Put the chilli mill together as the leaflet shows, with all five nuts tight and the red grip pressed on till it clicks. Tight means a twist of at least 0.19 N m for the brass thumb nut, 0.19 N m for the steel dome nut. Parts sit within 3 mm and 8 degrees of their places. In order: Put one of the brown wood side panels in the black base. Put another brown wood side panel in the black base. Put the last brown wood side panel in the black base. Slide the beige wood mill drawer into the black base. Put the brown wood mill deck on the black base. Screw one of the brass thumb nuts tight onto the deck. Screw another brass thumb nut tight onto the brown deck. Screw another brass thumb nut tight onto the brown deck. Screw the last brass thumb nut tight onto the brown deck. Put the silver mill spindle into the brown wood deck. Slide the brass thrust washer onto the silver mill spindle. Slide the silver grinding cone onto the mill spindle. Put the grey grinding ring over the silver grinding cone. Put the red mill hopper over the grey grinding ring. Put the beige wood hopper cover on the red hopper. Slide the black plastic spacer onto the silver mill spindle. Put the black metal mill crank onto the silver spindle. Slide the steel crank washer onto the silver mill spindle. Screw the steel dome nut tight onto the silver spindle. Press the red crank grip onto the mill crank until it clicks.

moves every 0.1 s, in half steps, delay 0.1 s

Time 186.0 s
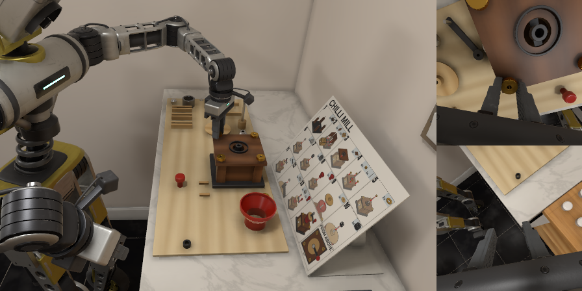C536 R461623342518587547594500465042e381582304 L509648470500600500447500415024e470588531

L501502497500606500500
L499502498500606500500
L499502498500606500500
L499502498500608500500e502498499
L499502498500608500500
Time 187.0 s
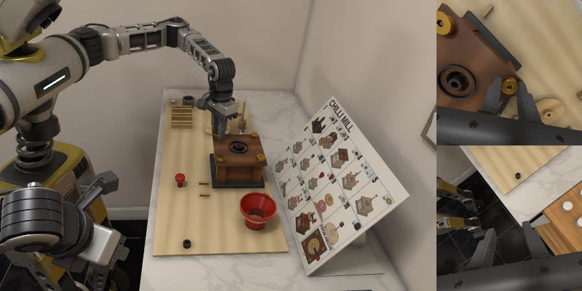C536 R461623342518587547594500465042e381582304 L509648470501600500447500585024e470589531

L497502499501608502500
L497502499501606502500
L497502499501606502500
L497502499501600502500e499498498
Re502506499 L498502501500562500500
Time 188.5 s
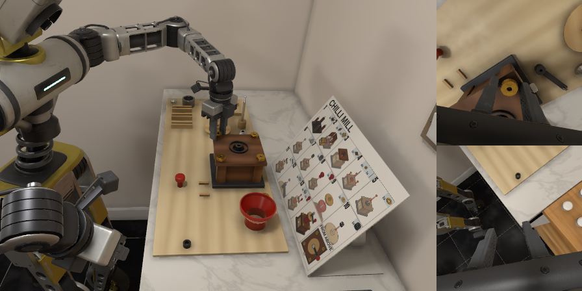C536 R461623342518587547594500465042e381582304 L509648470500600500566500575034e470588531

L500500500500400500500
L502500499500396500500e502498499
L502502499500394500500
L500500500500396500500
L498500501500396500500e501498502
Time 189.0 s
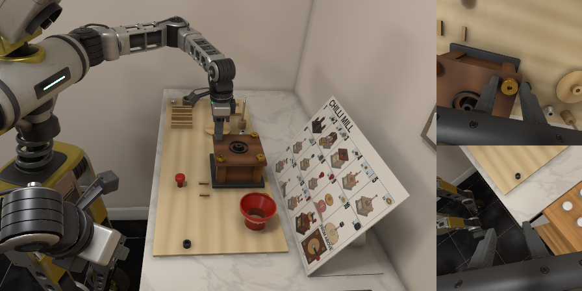C536 R462623342518586547594500465042e381582304 L509648470500600500481500598034e470588531

L500500500500396500500
L500500500500396500500
L500500500500396500500
Re498500501 L500500500499396498500e500496500
L500500500499396498500
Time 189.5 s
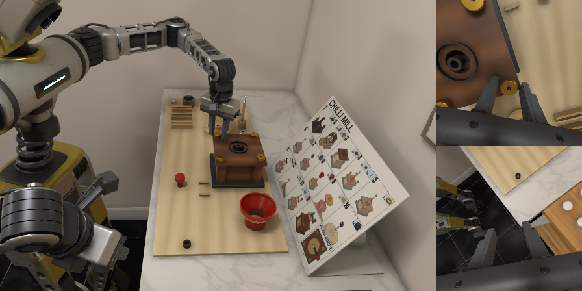C536 R461623342518587547594500465042e381582304 L509648470500600500408500538034e470589531

L500500500500396500500
L500500500500396500500
L500500500500396500500
L500500500500394500500e498498501
L500500500500394500500
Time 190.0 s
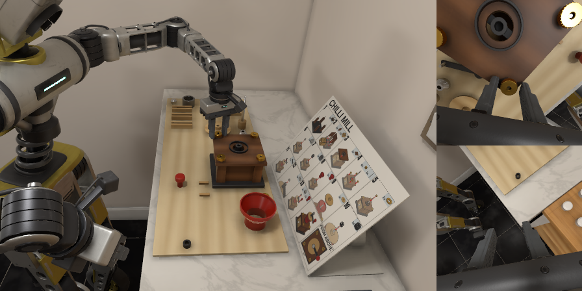C536 R461623342518586547594500465042e381582304 L509648470500600500417500444034e470589531

L500500500500396500500
L500500500500396500500
L500500500500396500500e501498502
Re502506499 L500500500500396500500
L500500500500396500500
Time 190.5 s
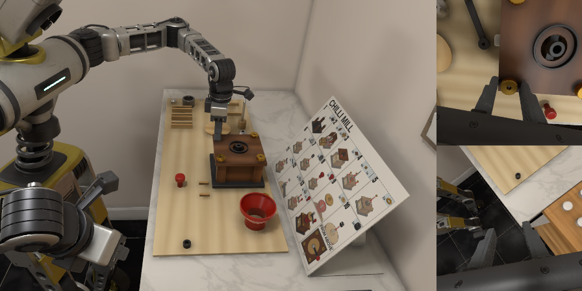C536 R462623342518586547594500465042e381581304 L509648470500600500502500400034e470588531

L500500500500396500500
Re500502500 L500500500500396500500e500494500
L500500500500396500500
L500500500500402500500
L500500500500440500500
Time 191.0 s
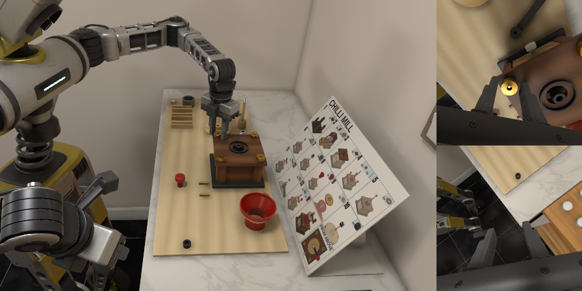C536 R461623342518587547594500465042e381583304 L509648470500600500579500439034e470588531

L500500500500480500500
hold
hold
L500500500500500500478
hold
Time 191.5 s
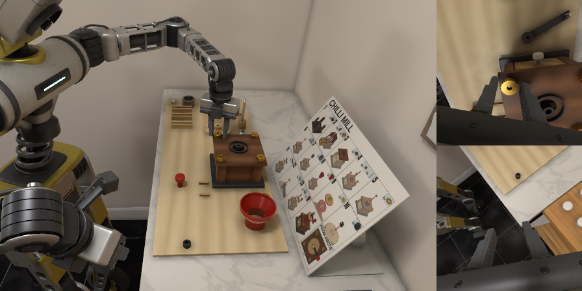C536 R461623342518587547594500465042e381583304 L509648470500600500596500472034e470588531

hold
hold
L500500500500508500500
L500500500500546500500
L500500500500588500500
L500500500500606500500
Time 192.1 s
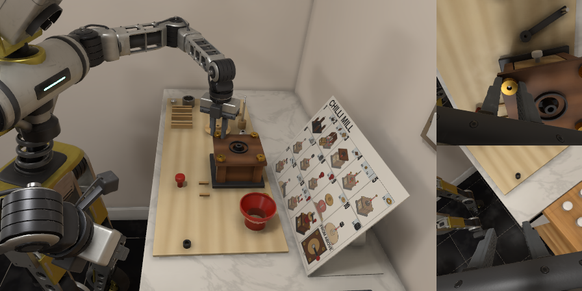C536 R461623342518586547594500465042e381583304 L509648470500600500594500465024e470588531

L500500500500610500500e501496502
L500500500500610500500
L500500500500610500500
L500500500500610500500
L500500500500610500500
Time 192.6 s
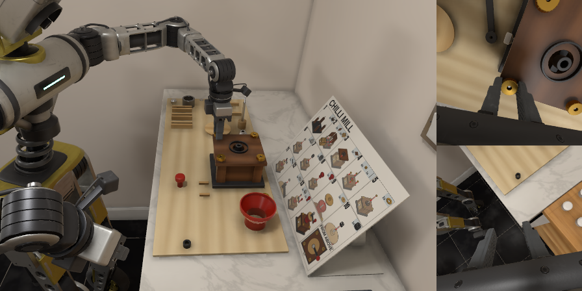C536 R462623342518587547594500465042e381582304 L509648470500600500521500402024e470588531

L500500500500610500500e502496499
L500500500500610500500
L500500500500610500500
L500500500500610500500
L500500500500610500500
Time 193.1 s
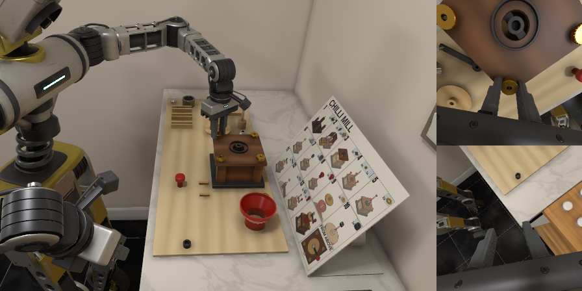C536 R462623342518587547594500465042e381582304 L509648470500600500419500441024e470588531

L500500500500610500500e502496499
L500500500500610500500
L499500498500610500500
L499500498500610500500
L499500498500610500500
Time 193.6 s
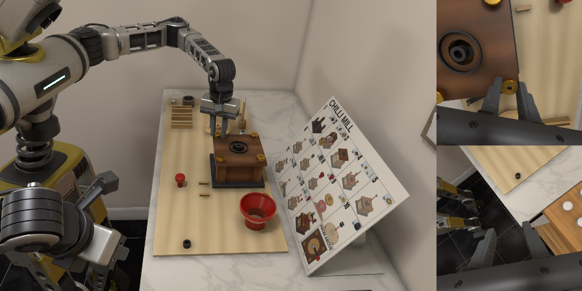C536 R462623342518587547594500465042e381582304 L509648470500600500408500540024e470588531

L499500498500610500500e501496502
L500498500500610500500
L500498500500610500500
L500498500500610500500
L500498500500610500500
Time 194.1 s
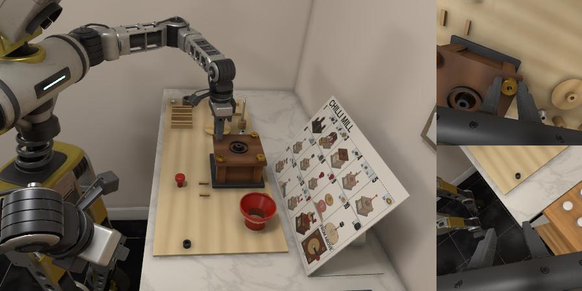C536 R462623342518587547594500465042e381582304 L509648470500600500488500599024e470588531

Re498500501 L500498500500602500500e500494500
L500498500500562500500
L500498500500522500500
hold
hold
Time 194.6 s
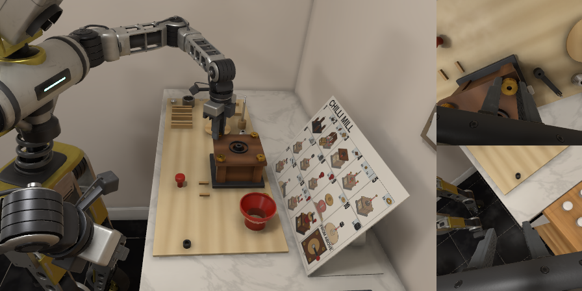C536 R462623342518586547594500465042e381582304 L509648470500600500555500583024e470588531

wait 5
L500496500500500500510
hold
hold
hold
L498502501500474500500
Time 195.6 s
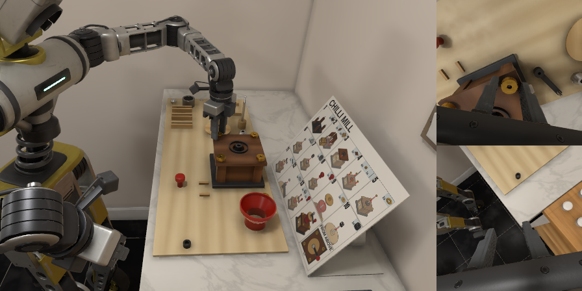C536 R461623342518586547594500465042e381582304 L509648470500600500555500583034e470588531

L498502501500430500500
L500500500500400500500
L500500500500392500500
L500500500500390500500e501496497
L500500500500390500500
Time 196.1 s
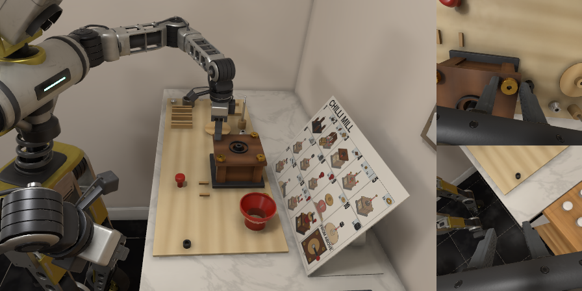C536 R461623342518587547594500465042e381582304 L509648470500600500493500600034e470588531

L502500499500390500500
L500500500500390500500
L500500500500390500500
Re500500500 L500500500499392498500e498496501
L500500500499392498500
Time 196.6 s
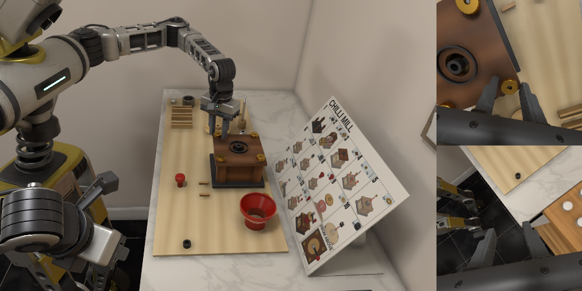C536 R461623342518587547594500465042e381582304 L509648470500600500410500543034e470589530

L500500500500390500500
L500500500500390500500
L500500500500390500500
L500500500500390500500e501496502
Re500502500 L500500500500390500500
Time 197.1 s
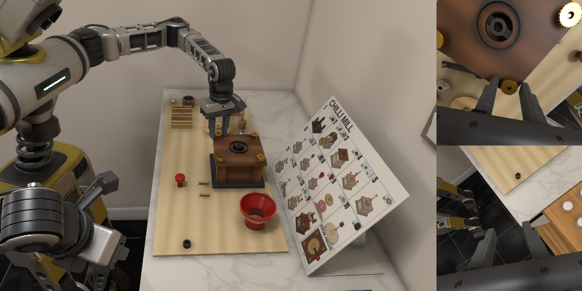C536 R461623342518586547594500465042e381582304 L509648470500600500417500444034e470589530

L500500500499390498500
L500500500500390500500e499498503
Re497502499 L500500500500390500500
L500502500500390500500
L500500500500390500500e501500502
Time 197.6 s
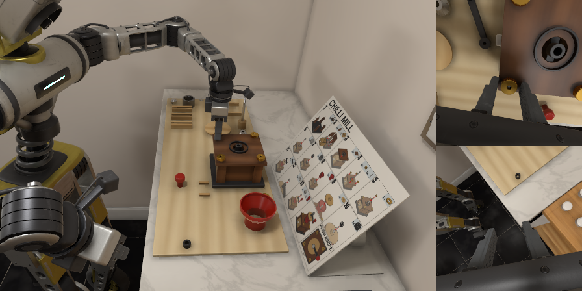C536 R462623342518586547594500465042e381582304 L509648470500600500507500400034e470588531

L500498500500390500500
L500500500500392500500
L500502500500392500500e501498502
L500500500500414500500
L500498500500458500500
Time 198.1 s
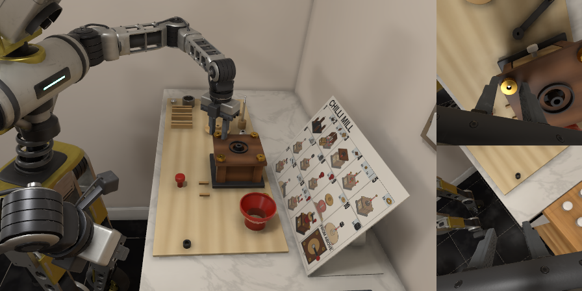C536 R462623342518587547594500465042e381582304 L509648470500600500589500455034e470588531

hold
hold
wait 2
L500502500
hold
L498502501
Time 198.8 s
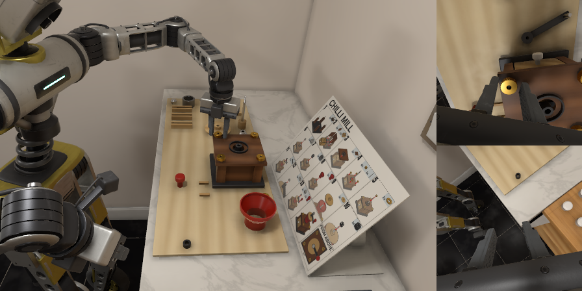C536 R461623342518587547594500465042e381582304 L509648470500600500596500472034e470588531

hold
L500500500
hold
L500500500500500500478
hold
L500500500
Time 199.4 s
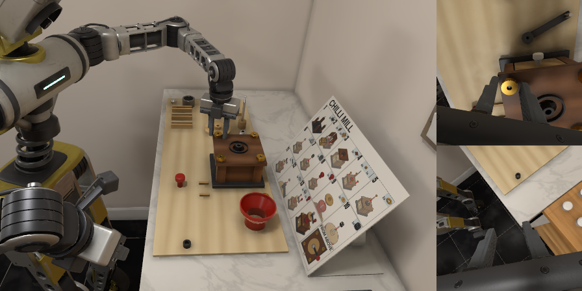C536 R461623342518586547594500465042e381582304 L509648470500600500596500472024e470588531

hold
L500500500500526500500
L500500500500570500500
L500500500500598500500
L500500500500608500500
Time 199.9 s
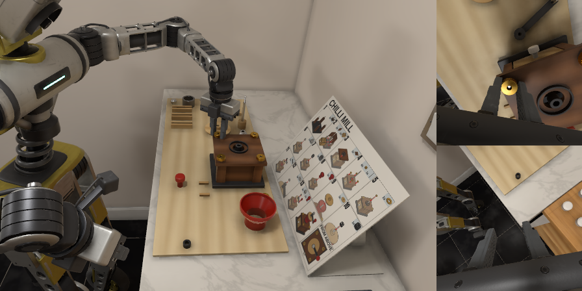C536 R461623342518587547594500465042e381582304 L509648470500600500586500449024e470588531

L500500500500610500500e502496499
L500500500500610500500
L500500500500610500500
L500500500500610500500
L500500500500610500500
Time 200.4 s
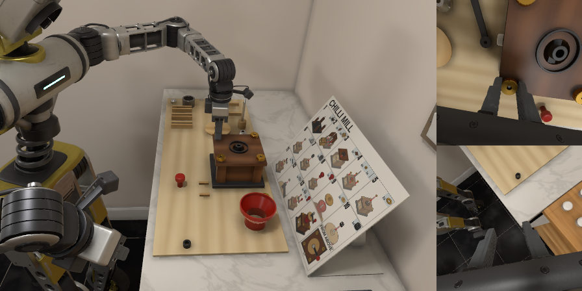C536 R462623342518587547594500465042e381582304 L509648470500600500500500400024e470588531

Re498500501 L500500500500610500500e502494499
L500500500500610500500
L500500500500610500500
L500500500500610500500
L500500500500610500500
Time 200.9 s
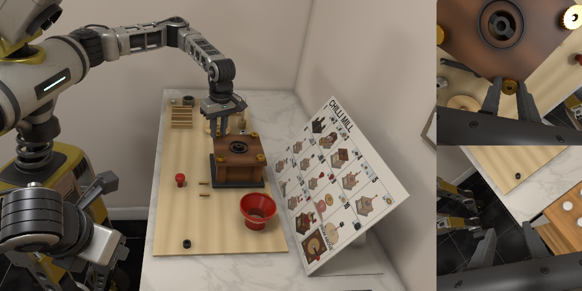C536 R462623342518586547594500465042e381582304 L509648470500600500409500459024e470588531

L500500500500610500500
L500500500500610500500e503496501
Re502506499 L500500500500610500500
L500498500500610500500
L500498500500610500500
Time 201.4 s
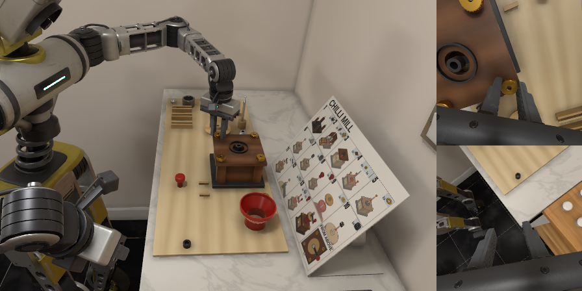C536 R462623342518587547594500465042e381582304 L509648470500600500413500549024e470588531

L500498500500610500500e502496499
L500498500500610500500
L500498500500610500500
L500498500500610500500
L500498500500610500500
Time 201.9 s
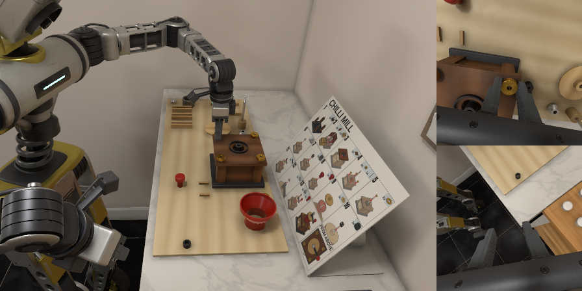C536 R462623342518587547594500465042e381582304 L509648470500600500509500600024e470588531

Re498500501 L500498500500584500500e500494500
L500498500500540500500
hold
hold
hold
hold
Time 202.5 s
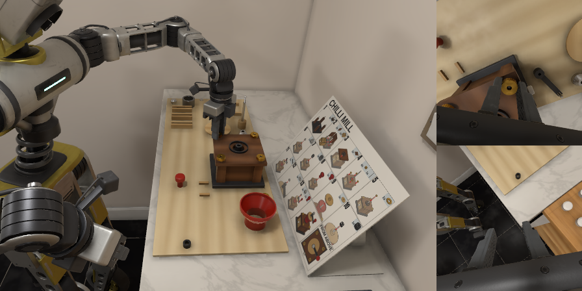C536 R462623342518587547594500465042e381582304 L509648470500600500555500584024e470588531

hold
L500496500
hold
hold
L500496500500500500510
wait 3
L500502500500476500500
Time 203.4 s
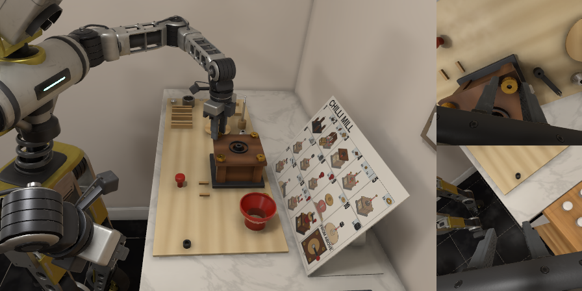C536 R461623342518587547594500465042e381582304 L509648470500600500555500584034e470588531

L498502501500434500500
L498500501500404500500
L500500500500394500500
L500500500500394500500
L500500500500394500500e499496498
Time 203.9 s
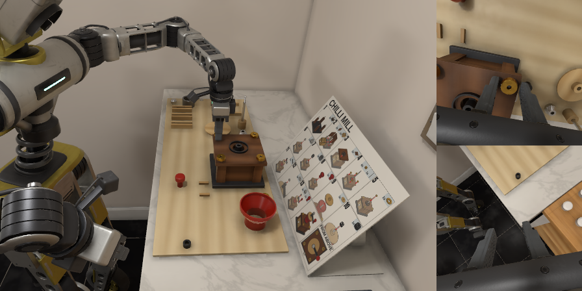C536 R461623342518587547594500465042e381582304 L509648470500600500495500600034e470588531

L500500500500394500500
L500500500500394500500
L500500500500394500500
L500500500500394500500e499496498
L500500500500394500500
